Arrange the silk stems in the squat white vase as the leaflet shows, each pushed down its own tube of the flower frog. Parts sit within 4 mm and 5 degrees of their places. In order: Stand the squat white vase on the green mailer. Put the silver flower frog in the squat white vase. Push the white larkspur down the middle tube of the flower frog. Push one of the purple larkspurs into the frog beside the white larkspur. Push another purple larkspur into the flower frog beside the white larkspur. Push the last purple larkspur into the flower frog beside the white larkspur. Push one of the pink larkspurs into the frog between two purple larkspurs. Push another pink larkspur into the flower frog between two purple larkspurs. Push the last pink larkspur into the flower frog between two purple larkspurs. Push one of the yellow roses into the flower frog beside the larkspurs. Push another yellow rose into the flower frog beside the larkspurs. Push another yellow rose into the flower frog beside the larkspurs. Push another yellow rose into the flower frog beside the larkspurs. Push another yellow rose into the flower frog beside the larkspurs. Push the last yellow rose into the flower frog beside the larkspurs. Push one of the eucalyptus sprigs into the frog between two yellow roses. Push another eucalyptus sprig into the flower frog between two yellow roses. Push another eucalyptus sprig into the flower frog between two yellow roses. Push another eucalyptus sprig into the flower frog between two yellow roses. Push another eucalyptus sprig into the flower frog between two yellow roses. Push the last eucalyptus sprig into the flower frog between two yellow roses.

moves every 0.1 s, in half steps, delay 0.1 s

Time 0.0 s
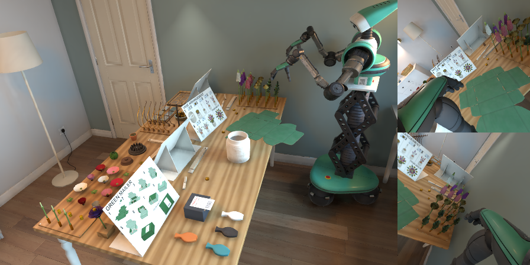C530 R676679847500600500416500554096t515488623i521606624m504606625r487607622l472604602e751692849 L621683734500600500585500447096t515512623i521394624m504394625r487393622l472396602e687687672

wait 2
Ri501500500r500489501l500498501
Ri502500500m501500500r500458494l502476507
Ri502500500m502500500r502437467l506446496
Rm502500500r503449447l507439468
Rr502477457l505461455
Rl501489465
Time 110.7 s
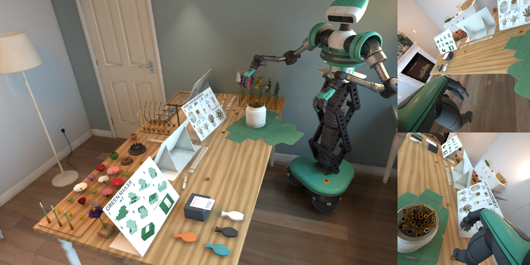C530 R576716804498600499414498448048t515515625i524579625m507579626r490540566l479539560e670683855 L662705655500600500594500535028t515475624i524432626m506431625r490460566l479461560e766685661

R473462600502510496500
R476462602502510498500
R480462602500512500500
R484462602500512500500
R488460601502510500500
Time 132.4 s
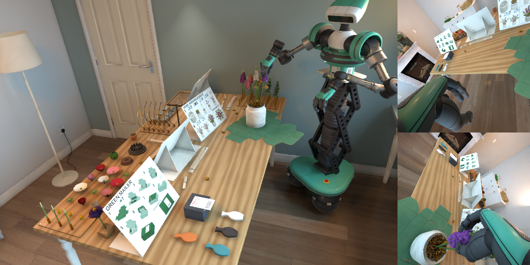C530 R600684758488597521425505434023t514529624i524564625m506568625r490543556l478541551e652676833 L662706655500600500594500535028t515475624i524432626m506431625r490460566l479461560e766685661

R492530501t502520494m500489496
R494524506t502516495i498494498m500490497
R496518504t502513497i498495499m500492498
hold
Rm500491497
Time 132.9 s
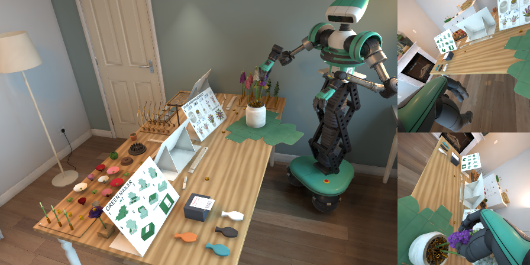C530 R599691758487597521426504432023t514528624i523564625m506569625r490543556l478541551e653678834 L662705655500600500594500535028t515475624i524432626m506431625r490460566l479461560e766685661

hold
hold
R500502502
R496506502
R494508502
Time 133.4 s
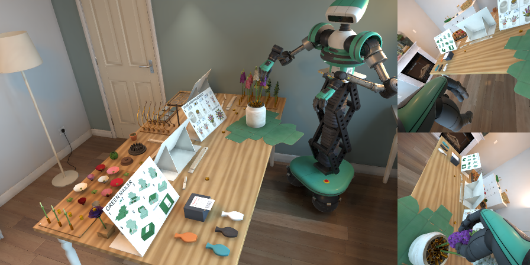C530 R598691758487597520426504432023t514528624i523564625m506568625r490543556l478541551e654678834 L662705655500600500594500535028t515475624i524432626m506431625r490460566l479461560e766685661

R496508502
R496510502
R498510502
R498508502
R500506502
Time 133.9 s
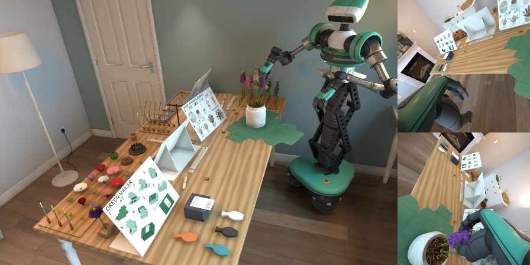C530 R597694758487597520426504432023t514528624i523564625m506568625r490543556l478541551e654679834 L662705655500600500594500535028t515475624i524432626m506431625r490460566l479461560e766685661

R500508502
R498508502
R498508502
R498508502
R498510502
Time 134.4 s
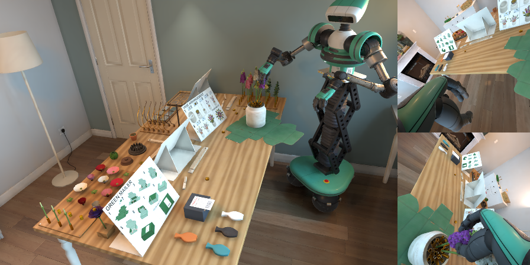C530 R597696759487597521426504432023t514528624i523564625m506568625r490543556l478541551e655679835 L662705655500600500594500535028t515475624i524432626m506431625r490460566l479461560e766685661

R498510502
R500510502
R500510504
R498510502
R498510502
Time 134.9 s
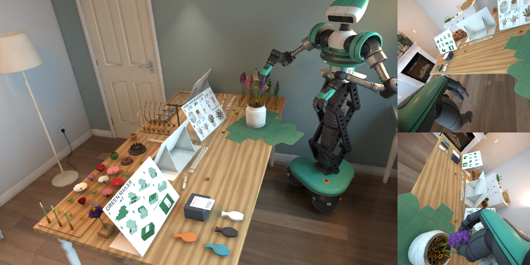C530 R597699759487597521426504433023t514528624i523564625m506568625r490543556l478541551e656680836 L662705655500600500594500535028t515475624i524432626m506431625r490460566l479461560e766685661

R498510502
R498510502
R498510502
R498510502
R498508502
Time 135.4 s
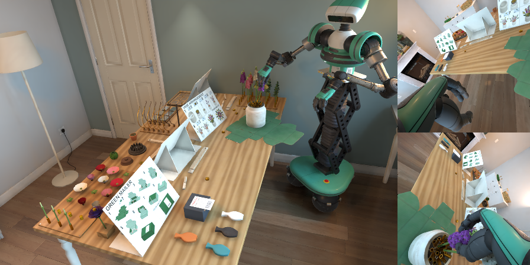C530 R596702760487597520426504432023t514528624i523564625m506568625r490543556l478541551e657681837 L662705655500600500594500535028t515475624i524432626m506431625r490460566l479461560e766685661

R500504502
R500498500t503516496i499494498m499491497
hold
hold
R500500500i499493498
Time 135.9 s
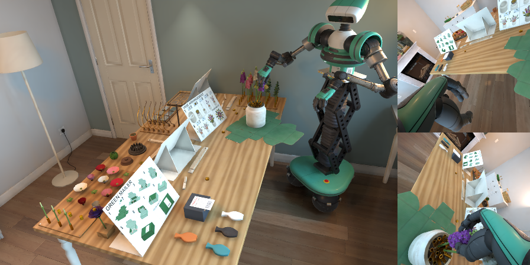C530 R596702760487597521426504432023t515529624i523564625m506568625r490543556l478541551e657681837 L662705655500600500594500535028t515475624i524432626m506431625r490460566l479461560e766685661

hold
hold
R500502502t500508498i500496499m500495498
Rt499500500i499500500m500499500
Rt500499500i500501500m500501500
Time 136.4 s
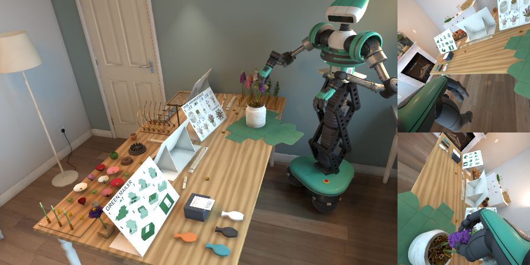C530 R596702760487597520426504432024t515527625i524564625m505568625r490543556l478541551e657681837 L662705655500600500594500535028t515475624i524432626m506431625r490460566l479461560e766685661

Rt500499500i500502500m500502500
Rt501499500i500503500m500503500
Rt500498500i500503500m500503500
Rt500493500i500507500m500506500r500499504l500499502
Rm501504500l500498505
Ri500505500m501501500r500498507l500499504
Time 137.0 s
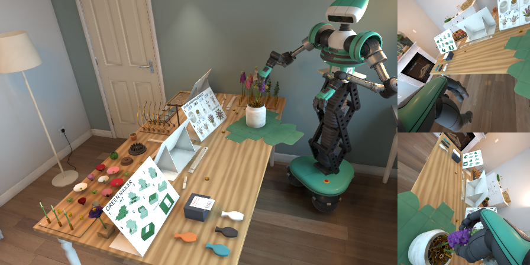C530 R596702760487597521426504432032t515524625i524569625m505573625r490543557l478541552e657681837 L662705655500600500594500535028t515475624i524432626m506431625r490460566l479461560e766685661

R500496498
R504480496r500501503l500500502
R507458491r500500502
R511430487r500500502
R515408483l501500502
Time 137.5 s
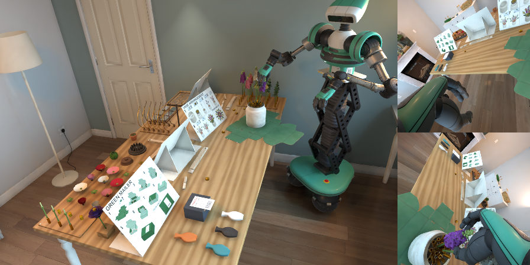C530 R597696759487597520426504432040t515519625i524574625m506574625r490541564l478540557e654679834 L662705655500600500594500535028t515475624i524432626m506431625r490460566l479461560e766685661

R515398487498502500500r500499501
R514396499496504500500t500498500i500503500m500503500r500499501
R508404531494504498500t500496500i500504500m500504500l500499501
R499420568490506497500
R491440595488506495500
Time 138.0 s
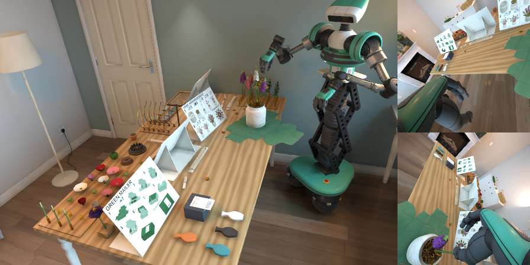C530 R600670761487598517424501435046t515517625i524577625m506577625r490540566l479539559e649671833 L662706655500600500594500535028t515475624i524432626m506431625r490460566l479461560e766685661

R488458607490506495500
R484472609490506495500
R480484610492506495500
R476494610494508494500
R474502610494508496500
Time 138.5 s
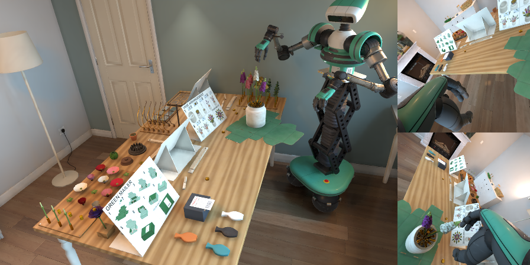C530 R596661786492599508421498439048t515515625i524578625m506578625r490540566l478539559e654670848 L662705655500600500594500535028t515475624i524432626m506431625r490460566l479461560e766685661

R472512608496508496500
R470522607498510494500
R468530605498512494500
R467534601500510496500
R469540599502510496500
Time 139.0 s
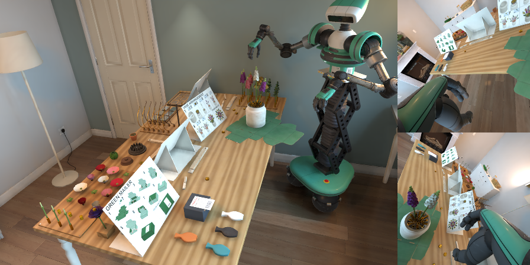C530 R587666818497600504415500447048t515515625i524578625m506578625r490540566l478539559e665670863 L662705655500600500594500535028t515475624i524432626m506431625r490460566l479461560e766685661

R471544598502512496500
R473548598502512496500
R477550596502512498500
R479550598502512500500
R483550598502512500500
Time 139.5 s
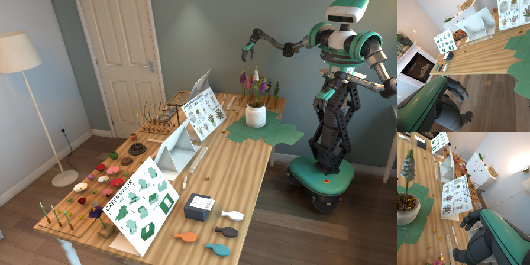C530 R580677842501600505411503455048t515515625i524578625m506578625r490540566l478539559e670671867 L662705655500600500594500535028t515475624i524432626m506431625r490460566l479461560e766685661

R487550597500512500500
R491550599500512500500
R495550599500512500500
R497550598500512502500
R499552598500512502500
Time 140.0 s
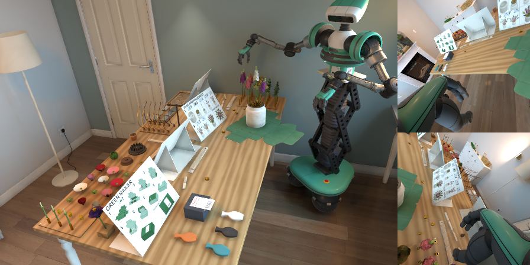C530 R576692872502600504406503466048t515515625i524578625m506578625r490540566l478539559e675671871 L662705655500600500594500535028t515475624i524432626m506431625r490460566l479461560e766685661

R501556594498514502500
R502558586498514502500
R504558574498512502500
R502550548498508502500
R502540524500506502500
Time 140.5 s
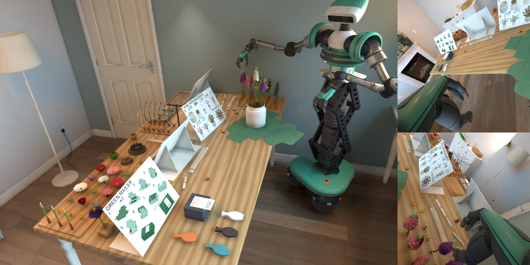C530 R576705894500600501403501476048t515515625i524578625m506578625r490540566l478539559e675671871 L662705655500600500594500535028t515475624i524432626m506431625r490460566l479461560e766685661

R501522508
hold
R500498498500500500500
hold
R498502500
R496516500
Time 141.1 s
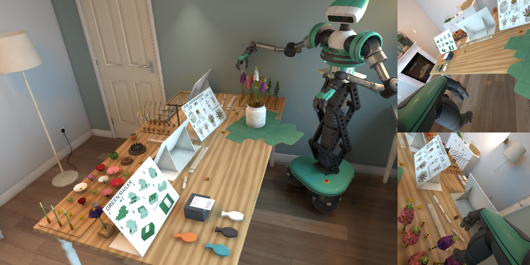C530 R577711898500600501402500479048t515515625i524578625m506578625r490540566l478539559e675672870 L662705655500600500594500535028t515475624i524432626m506431625r490460566l479461560e766685661

R496532498
R498548496500500498500
R498558498
R498564498
R498560498t500504500i500497500m500497500
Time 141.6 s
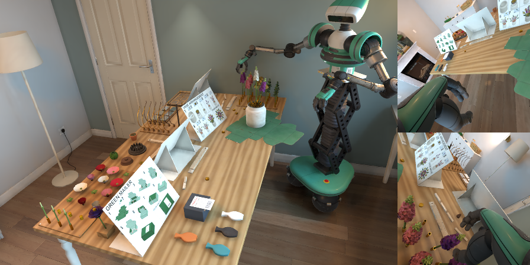C530 R576721898501600501402501479048t515515625i524578625m506578625r490540566l478539559e673673868 L662705655500600500594500535028t515475624i524432626m506431625r490460566l479461560e766685661

R500548500t500506500i500495500m500495500
R500536498t500506500m500495500
R500520500t500505500i500496500m500495500
Rt500505500i500496500m500495500
Rt500504500i500496500m500495500
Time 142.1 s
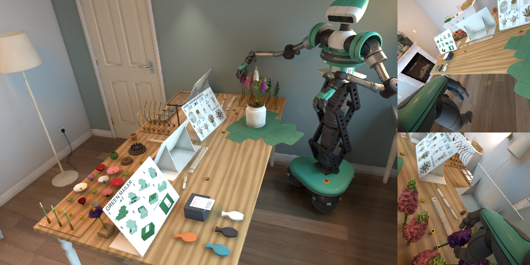C530 R576733898501600501402501479036t515522625i524573625m506573625r490540566l478539559e671675865 L662705655500600500594500535028t515475624i524432626m506431625r490460566l479461560e766685661

Rt500505500i500496500m500495500
Rt500505500i500496500m500495500
Rt499500500i500496500m500499500
Ri500496500
Ri500495500m500500499
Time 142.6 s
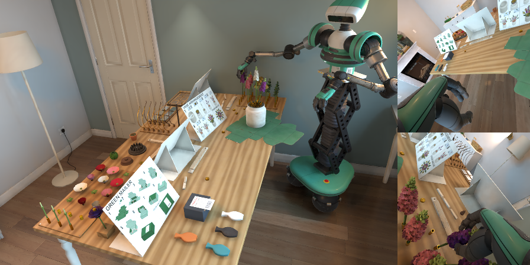C530 R576732898500600501402501479027t515525625i524567625m506568626r490540566l478539559e671675865 L662705655500600500594500535028t515475624i524432626m506431625r490460566l479461560e766685661

Ri500498500
R500496500t501510498m500496499r500500499
R500484500t502514497i499497499m500495499r500500497l501500497
R500468500t502514497m500494499
R502452502t501513497i499494498m499493498r500500497
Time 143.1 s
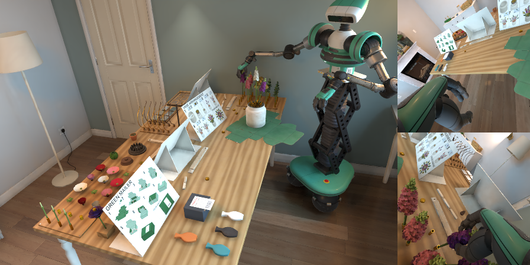C530 R576731898500600501402501479025t515527625i524565626m506567625r490540565l479539559e671675865 L662705655500600500594500535028t515475624i524432626m506431625r490460566l479461560e766685661

R502444502t501515496i499492498m499491497r500500497l501501497
R500452500i499493498r500500497
R500464500t501516496i499493498r500500497
R500480500r500500497l500500498
R500492500
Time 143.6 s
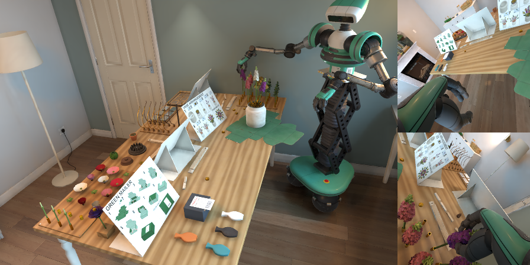C530 R576719898500600501402501479023t515527625i524564625m506567625r491540560l479540554e673673868 L662705655500600500594500535028t515475624i524432626m506431625r490460566l479461560e766685661

hold
Rr499501498l500501499
R500498498
R495486490500504498500
R490472479500508496500t500516496m500491497r500502499l500501499
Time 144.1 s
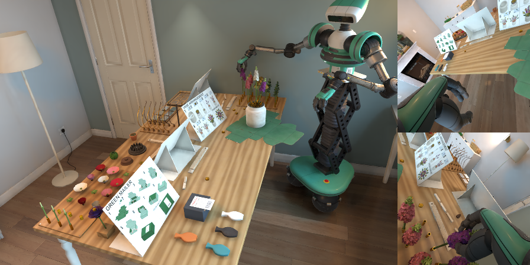C530 R576718897501600501402501479023t515527625i524564625m506567625r490540557l479541552e673673868 L662705655500600500594500535028t515475624i524432626m506431625r490460566l479461560e766685661

R480462453500510494500
R473460428502510494500
R467464410501510492500t501517495i499493498r500501499
R465468404501510492500t501519494i499492497m500489496
R465470402500510494500t502521493i499491497
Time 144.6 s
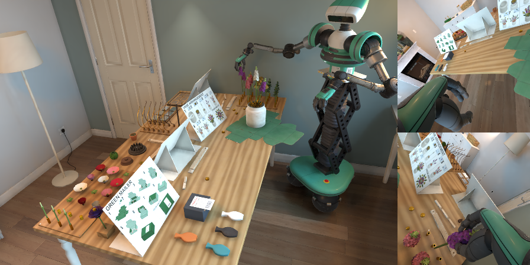C530 R569709880507600501401507489023t515528625i524564625m506567625r490542556l478542551e671673866 L662705655500600500594500535028t515475624i524432626m506431625r490460566l479461560e766685661

R466472400500510494500t502522493i498490497m500488495
R470472400500508494500
R472472398500508496500
R476470397502510496500
R480468399502510494500
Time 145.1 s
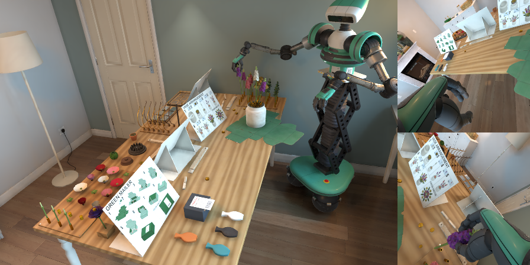C530 R561701850512599501401512499022t515528624i523564625m506567625r490543556l478542551e660673854 L662705655500600500594500535028t515475624i524432626m506431625r490460566l479461560e766685661

R484466399502510496500
R488466397502512496500
R492466396504512496500
R496466398504512496500
R500468398504512496500
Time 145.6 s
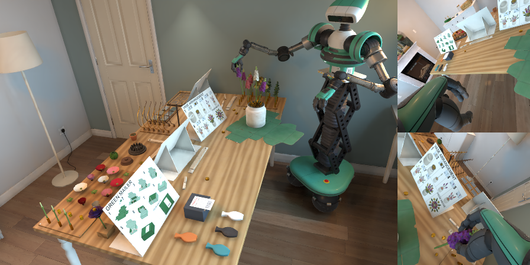C530 R559693825516599502402516509022t515528624i523564625m506567625r490543556l478542551e652671843 L662705655500600500594500535028t515475624i524432626m506431625r490460566l479461560e766685661

R504470397504512498500
R506472395504512498500
R508472395504512498500
R510476395506512498500
R512480397506512498500
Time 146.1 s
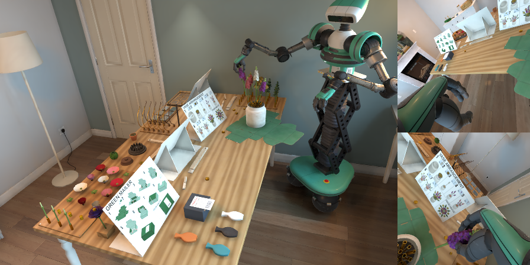C530 R560685796518598503404517522022t515528624i523564625m506567625r490543556l478542551e645667826 L662705655500600500594500535028t515475624i524432626m506431625r490460566l479461560e766685661

R515486403506512498500
R515494411506514498500
R517506429506514498500t500515496i499494498m500490496
R514514447504512498500
R512522471502508498500t501517495i499493498m500489496
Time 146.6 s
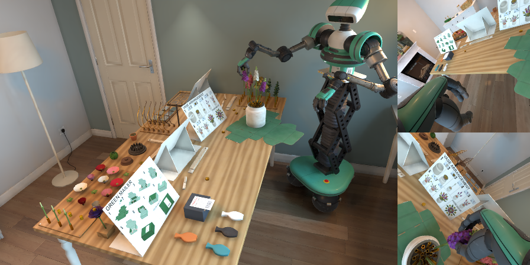C530 R565684773521598506408518535023t515528625i523564625m506567625r490543556l478542551e643661808 L662705655500600500594500535028t515475624i524432626m506431625r490460566l479461560e766685661

R509526491502506498500t501515496i499494499m500490497
R506524502
R504518502i499494498m500490496
hold
R500502500
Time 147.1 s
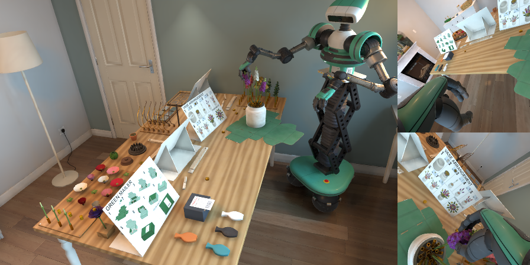C530 R567690771522597506409518538023t514527625i523564625m506566625r490543556l478542551e645663805 L662705655500600500594500535028t515475624i524432626m506431625r490460566l479461560e766685661

hold
hold
hold
R502502500
R506506500
R506510502
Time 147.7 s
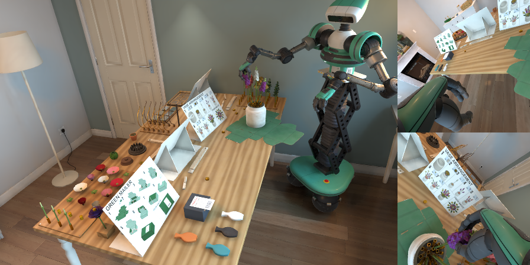C530 R567691771522597506409518538023t514527625i523564625m506566625r490543556l478542551e645664805 L662705655500600500594500535028t515475624i524432626m506431625r490460566l479461560e766685661

R504510502
R502510500
R502508500
R502506502
R502506502
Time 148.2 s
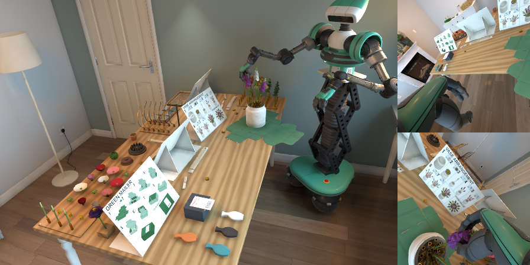C530 R568693771522597506409518538023t514527625i523564625m506566625r490543556l478542551e646666806 L662705655500600500594500535028t515475624i524432626m506431625r490460566l479461560e766685661

R502508500
R502508500
R504510500
R504510502
R502510502
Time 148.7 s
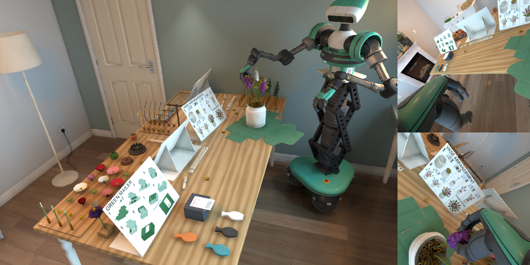C530 R568696771522597506409518538023t514527625i523564625m506566625r490543556l478542551e646667806 L662705655500600500594500535028t515475624i524432626m506431625r490460566l479461560e766685661

R502508502
R502510500
R502510500
R504510500
R504508500
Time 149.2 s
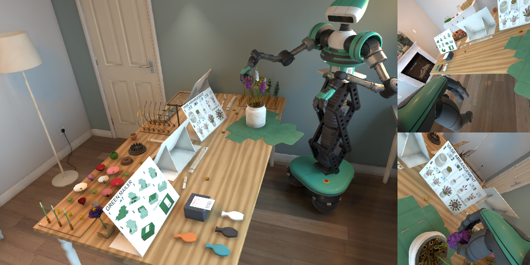C530 R569699771522597506409518538023t514527625i523564625m506566625r490543556l478542551e647669807 L662705655500600500594500535028t515475624i524432626m506431625r490460566l479461560e766685661

R502510502
R502510502
R502510500
R502508500
R502506500
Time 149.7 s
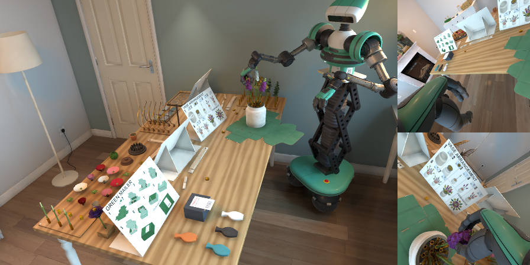C530 R570701771522597506409518538023t514527625i523564625m506566625r490543556l478542551e648671807 L662705655500600500594500535028t515475624i524432626m506431625r490460566l479461560e766685661

hold
R500500500t503519494i499493498m499488495
Rt503520494
hold
Rt501519494
hold
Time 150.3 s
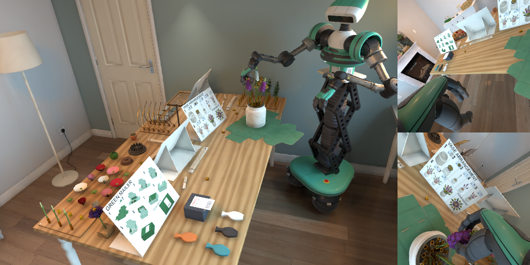C530 R570701771522597506409518538023t515527624i524564625m505566625r490543556l478542551e648671807 L662705655500600500594500535028t515475624i524432626m506431625r490460566l479461560e766685661

hold
Rt501517496m500490496
R502502502t500507498i500497499m500496498
Rt500499500i500501500m500501500
Rt500499500
Rt500499500i500502500m500502500
Rt500498500i500503500m500502500
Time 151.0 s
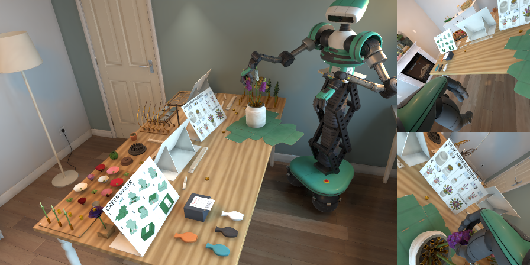C530 R570702771522597506409518538026t515525625i524565625m505567625r490543556l478542551e648671807 L662705655500600500594500535028t515475624i524432626m506431625r490460566l479461560e766685661

Rt500496500i500505500m500505500r500500501
Rt500493499i500507500m500507500r500497503l501498503
Rt500495499i500506500m501505500r500498506l500498505
Rt500498500r500499504l500499504
Rr500500503l500500502
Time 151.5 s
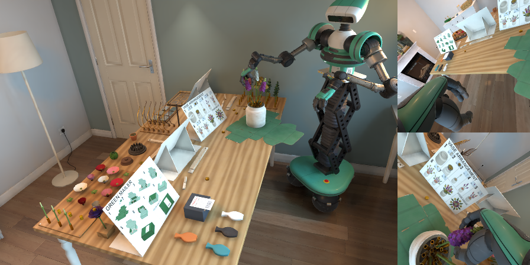C530 R570702771522597506409518538040t515519624i524573625m506575625r490540560l478540555e648671807 L662705655500600500594500535028t515475624i524432626m506431625r490460566l479461560e766685661

Rr500501504l500500502
R500498500
R496486498r500500502
R492468499r500500502l501500502
R488444499r500499501
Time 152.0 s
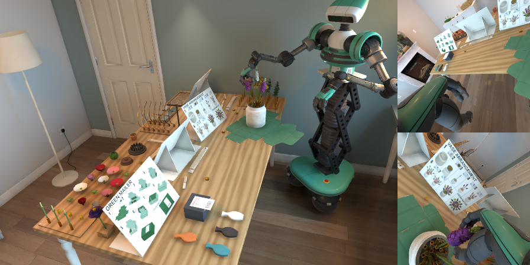C530 R569700771522597506409518538040t515519624i524574625m506575625r490541564l478540557e648671807 L662705655500600500594500535028t515475624i524432626m506431625r490460566l479461560e766685661

R482420497r500499501
R482418497l500500501
R484430497
R485454517500502502500
R485480545500508504500t500499500i500502500m500501500
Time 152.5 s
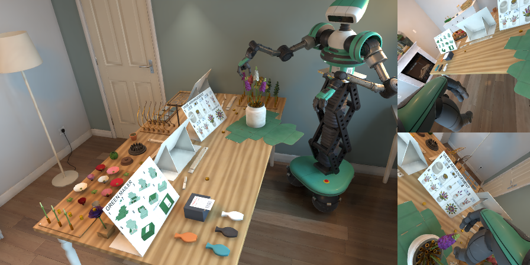C530 R564680772522597506410518539040t515519624i524574625m506575625r490540566l479539559e643657803 L662705655500600500594500535028t515475624i524432626m506431625r490460566l479461560e766685661

R485504573498512506500t500496500i500505500m500504500
R485518593496512506500
R486526603496510504500
R488530605498510504500
R490530603498510504500
